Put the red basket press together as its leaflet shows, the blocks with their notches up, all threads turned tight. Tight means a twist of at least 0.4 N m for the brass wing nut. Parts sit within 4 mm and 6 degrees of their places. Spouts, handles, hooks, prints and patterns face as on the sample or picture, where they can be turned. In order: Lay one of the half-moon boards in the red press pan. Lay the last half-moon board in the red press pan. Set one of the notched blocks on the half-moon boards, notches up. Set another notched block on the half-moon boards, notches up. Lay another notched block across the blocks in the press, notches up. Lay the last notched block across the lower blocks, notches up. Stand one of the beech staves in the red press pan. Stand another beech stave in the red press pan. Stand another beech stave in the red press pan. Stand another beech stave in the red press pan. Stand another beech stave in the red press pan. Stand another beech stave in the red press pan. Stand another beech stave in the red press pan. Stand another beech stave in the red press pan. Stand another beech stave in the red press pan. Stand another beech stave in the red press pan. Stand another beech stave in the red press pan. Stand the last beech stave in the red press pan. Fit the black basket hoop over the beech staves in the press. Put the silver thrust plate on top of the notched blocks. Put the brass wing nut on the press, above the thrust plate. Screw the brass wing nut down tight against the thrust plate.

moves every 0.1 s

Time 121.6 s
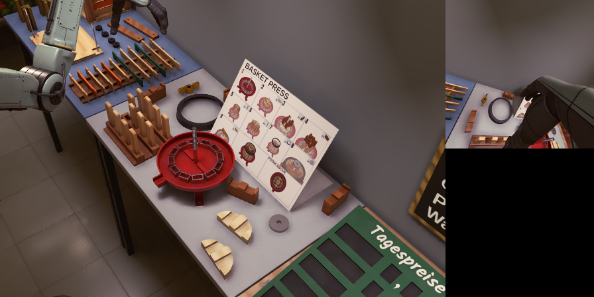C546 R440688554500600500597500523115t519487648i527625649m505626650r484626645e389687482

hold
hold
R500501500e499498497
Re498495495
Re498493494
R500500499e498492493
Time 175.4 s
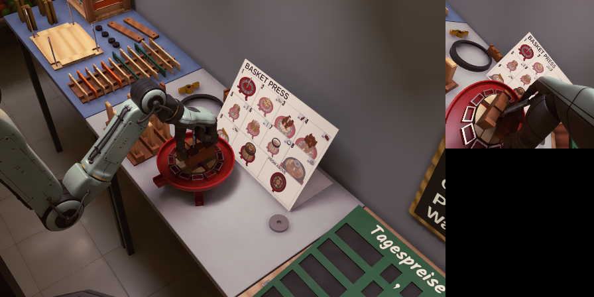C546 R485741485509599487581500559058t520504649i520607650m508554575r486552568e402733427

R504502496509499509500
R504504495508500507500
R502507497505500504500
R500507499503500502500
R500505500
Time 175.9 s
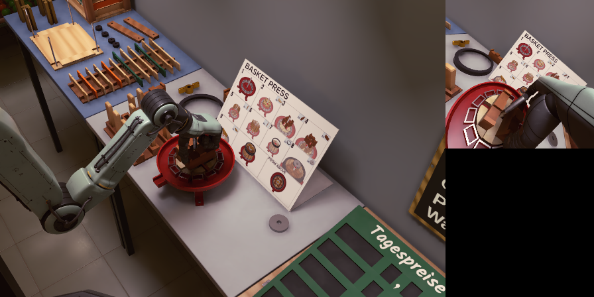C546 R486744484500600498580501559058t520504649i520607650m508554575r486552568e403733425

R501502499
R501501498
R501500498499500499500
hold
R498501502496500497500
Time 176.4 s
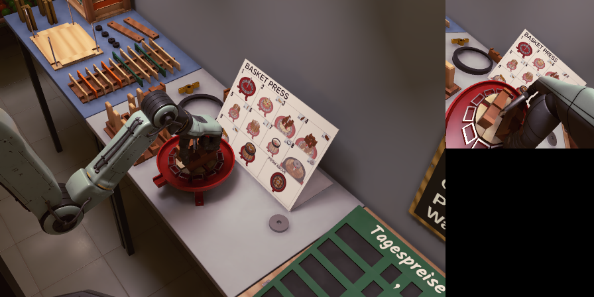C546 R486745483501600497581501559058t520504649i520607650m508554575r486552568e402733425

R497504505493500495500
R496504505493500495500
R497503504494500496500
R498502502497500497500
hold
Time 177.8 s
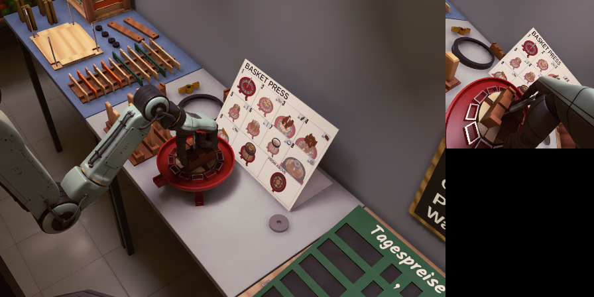C546 R485746485509599487581501559059t520503649i519607650m508554575r486552568e400733426

R500500500500501500500t500500501i500501500
Rt500500501
R500497500t500499500i500501500
R500494500500499500500i500501500
R500488500t500497499i500503500
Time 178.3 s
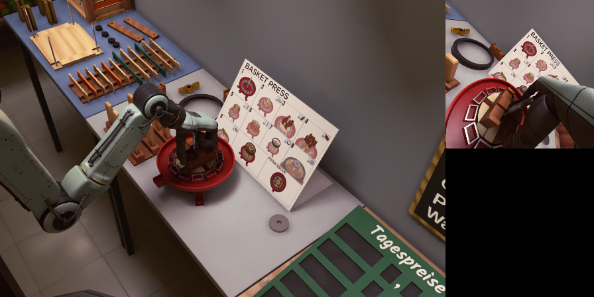C546 R485745485509599487581501559062t520501649i519610650m508554575r486552568e401733426

R500484500t500496500i500504500
R500487500t500497500i500504500m500499503r500499503
R500491500m500499507r500499506
Ri500502500m500500507r500499506
Rm500500507r500499506
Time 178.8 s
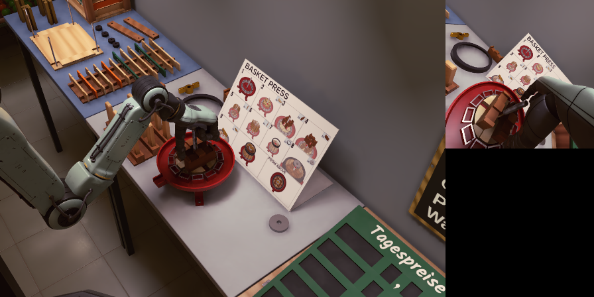C546 R485739485509599487581501559068t520498649i519615650m508553582r486551574e403732428

Rm500500506r501498505
Rm500499506r501498504
R500499500t500501500i500499500r500499503
R500496500t500504500i500495500
R500490500t500507500i500492500r500500501
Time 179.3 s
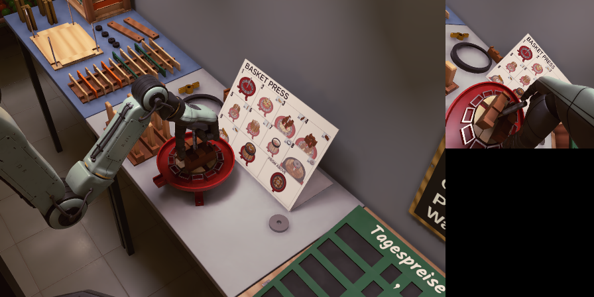C546 R485738485509599487581501559062t520500649i519611650m508552589r486549579e404732428

R500478500t500510500i500490500
R500465500t499510500i500490500
R500460504t499510500i500490500
R500464510t500510500i500490500
R498475525501501500500t500509500i500489500
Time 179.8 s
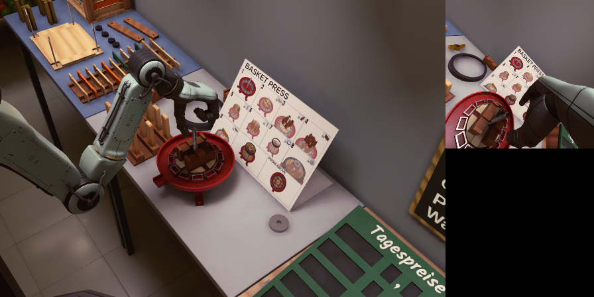C546 R485720488509599487581500559039t519516649i519595650m508552589r487549580e413728437

R495487540502502500500t500509500i500489500
R495496552502502500500t500509500i500489500
R496499558503502499500t500510500i500495500
R499499560504502499500t500500499i500498500
R503500559504502499500t501504499i501493499m500500499r500500499
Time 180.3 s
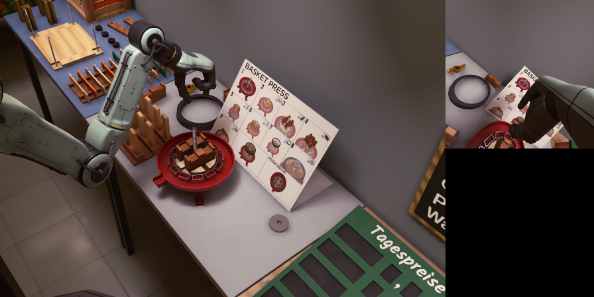C546 R483718518509599492583497555023t519526649i520585650m508552589r487549580e417722452

R508500558504502499500t500501500i500497500m500500501r500499500
R512500557504502499500t500504500i500499500m500500501r500500501
R517500556505502499500i500498500m500500501r500500501
R521500554505502498500i500501500
R525501551505502498500i500501500
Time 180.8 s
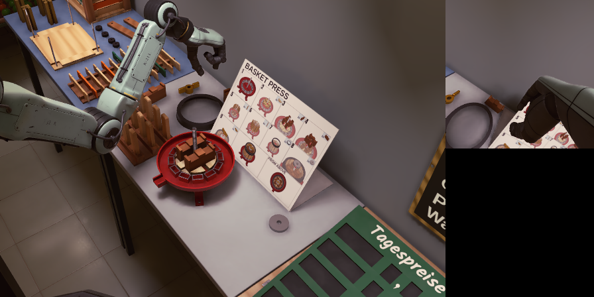C546 R492718549510599497585493552018t519530648i520581650m508552590r487548580e422711469

R527502548
R527509542504501499500
R526517536504502498500
R523526531504501498500
R518536523
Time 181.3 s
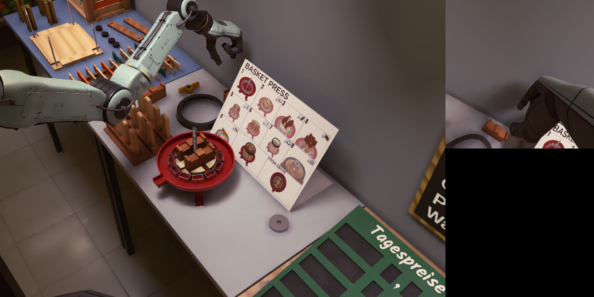C546 R505727571511599501586490549018t519530648i520582650m508552590r487548580e429697481

R512546513503501499500
R506550506
R502551501
R501547498
R501540498
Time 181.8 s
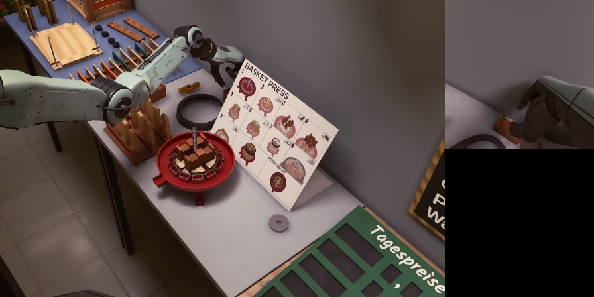C546 R507753573512599503587489549018t519530648i520582650m508552590r487548580e429696481

R501525498
R501512499
R500505499
hold
hold
hold
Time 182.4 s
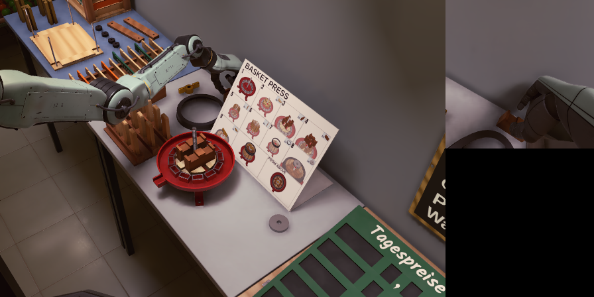C546 R507758573512599503587488548018t519530648i520582650m508552590r487548580e429697481

hold
R501500499
R502501499
R503506499
R502512500
R501517500
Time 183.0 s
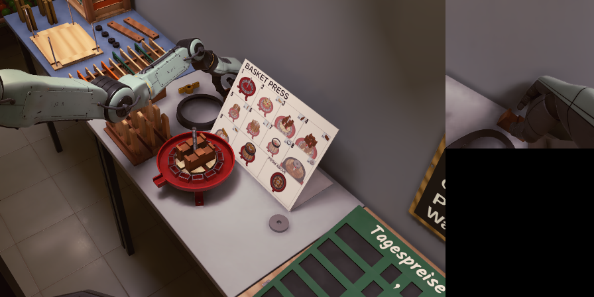C546 R508762573512599503587488548018t519530648i520582650m508552590r487548580e430695482

R500518500
R500513499
R500507500
R500503500
hold
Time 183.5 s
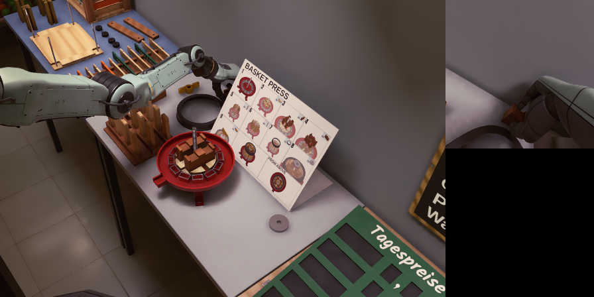C546 R508767573512599503587488548018t519530648i520582650m508552590r487548580e431693483

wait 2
Rt500503500i500496500
Rt500504500i500495500
Rt500504500i500495500
Rt500503500i501495500
Rt500503500i501495500
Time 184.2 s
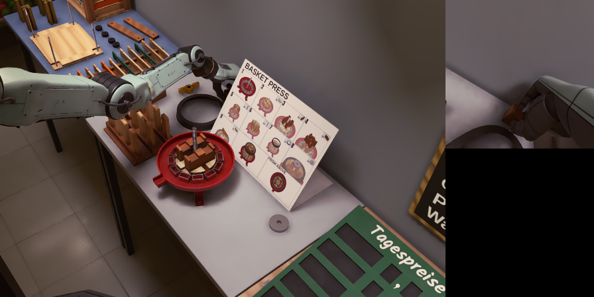C546 R508767573512599503587488548011t520534648i521577650m508552590r487548580e431694483

Rt500503500i500497500
Rt501507498i501492497m500500499r500500498
Rt502517495i503483494m500500496r500500496
Rt502524492i504476491
Rm500500496r500500496
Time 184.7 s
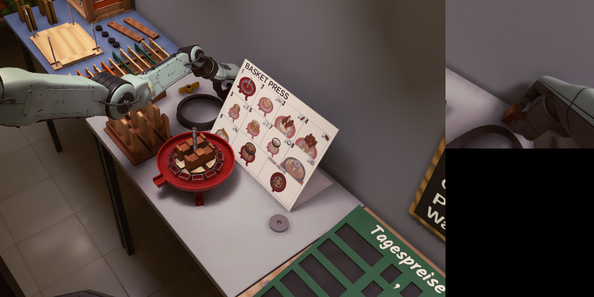C546 R508767573512599503587488548008t520536648i521573650m508552587r487548577e431694483

Rt503524492m500500496r500500497
Rt503524492m500500496r500500497
R500497500m500500496r500501497
R500494500
R500484500m500500496r500501497
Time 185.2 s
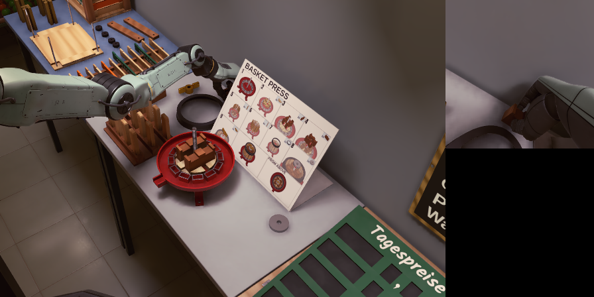C546 R508766573512599503587488548008t519536648i521573650m508553581r487549572e431694482

R500470500
R500459500m500500497r500501497
R500453499499500500500m500501498
R500450500
R500450501m500501499r500501499
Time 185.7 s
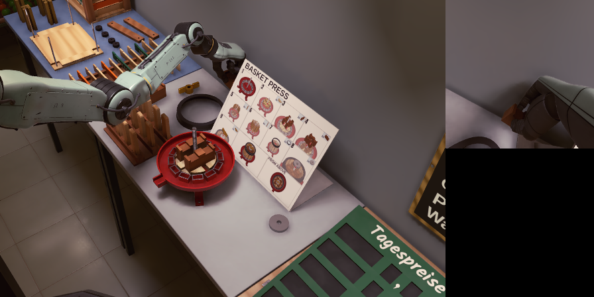C546 R508744573512599503587488548008t519536648i521573650m508553577r487551568e429697481

R500450501
R500449500
R500450500
R500450500
R500452498
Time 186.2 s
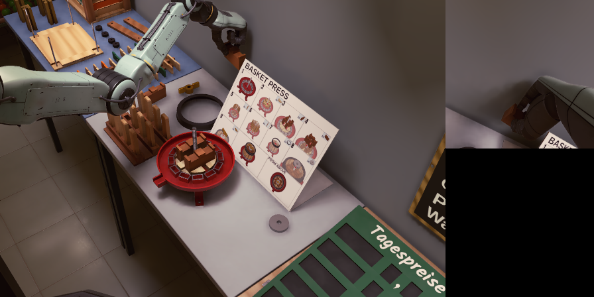C546 R508717573512599503587488548008t519536648i521573650m508554576r487551568e432691485

R499456495
R495467484
R490481470500499500500
R487493459500498500500
R485498453499498501500
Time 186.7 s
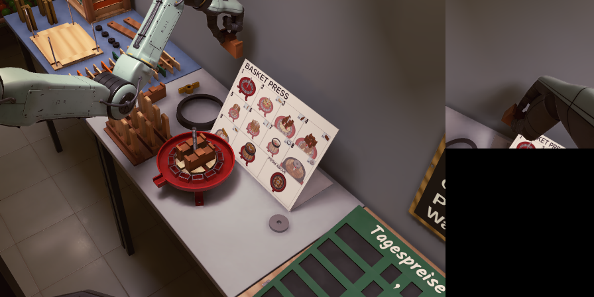C546 R504702561513599504586487550008t519536648i521573650m508554576r487551568e432695481

R484501449499498501500
R483503446499498501500
R482506442499498501500
R480517440499498501500
R481529439499498501500
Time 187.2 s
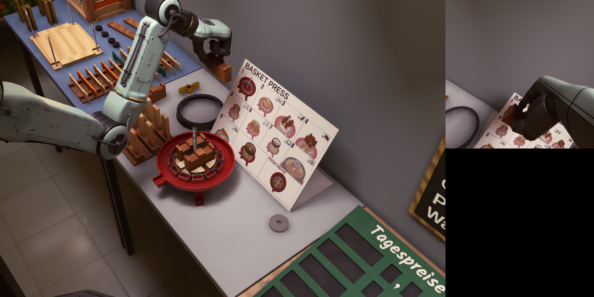C546 R494705531513599505584487553008t519536648i521573650m508554576r487551568e426713463

R482538444499498501500
R483542448498498501500
R484543452498498501500
R485542454
R489533465500499501500
